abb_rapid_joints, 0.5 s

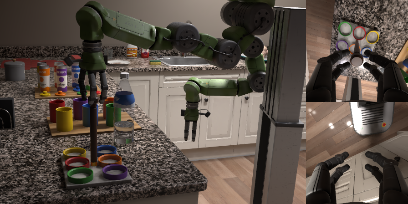R joints 1 -32 2 119 146 107 62, 246 -199 810, 0 0 -100, 12 99 0, 40, tips 18 -28 147, 18 28 146, -18 28 146, -18 -28 146. L joints 24 43 54 11 53 -139 153, 610 432 1155, 0 0 -100, 55 -84 0, 35, tips 19 25 146, 18 -25 147, -18 -25 147, -18 25 147. Torso joints 824. Base. Camera 388 1614 1471, 3 -96 -26, -100 -3 3
T_ROB_R: MoveAbsJ [0.5,-32.1,2.4,118.5,145.6,107.4,62.3], vmax, fine, tool0;
T_ROB_R: g_MoveTo 39.6;
T_ROB_R: Set_thumb [18.4,-27.6,146.6];
T_ROB_R: Set_index [18.4,28.1,146.2];
T_ROB_R: Set_middle [-18.4,28.1,146.2];
T_ROB_R: Set_ring [-18.4,-28.1,146.2];
T_ROB_L: MoveAbsJ [23.9,43.5,54.2,10.7,53.5,-139.1,152.7], vmax, fine, tool0;
T_ROB_L: g_MoveTo 34.6;
T_ROB_L: Set_thumb [18.7,25.2,146.3];
T_ROB_L: Set_index [18.4,-25.4,146.7];
T_ROB_L: Set_middle [-18.4,-25.3,146.7];
T_ROB_L: Set_ring [-18.4,24.8,146.5];
Set_torso [823.8];
Set_base [0.0,0.0,0.0];

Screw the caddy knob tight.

T_ROB_R: g_MoveTo 40.2;
T_ROB_R: Set_thumb [18.4,-27.8,146.7];
T_ROB_R: Set_index [18.4,28.4,146.3];
T_ROB_R: Set_middle [-18.4,28.4,146.3];
T_ROB_R: Set_ring [-18.4,-28.4,146.3];
T_ROB_L: MoveAbsJ [23.8,43.5,53.9,10.9,53.6,-139.3,151.3], vmax, fine, tool0;
T_ROB_L: g_MoveTo 19.8;
T_ROB_L: Set_thumb [18.7,20.0,145.3];
T_ROB_L: Set_index [18.4,-18.2,144.7];
T_ROB_L: Set_middle [-18.4,-17.2,144.8];
T_ROB_L: Set_ring [-18.4,18.0,144.5];
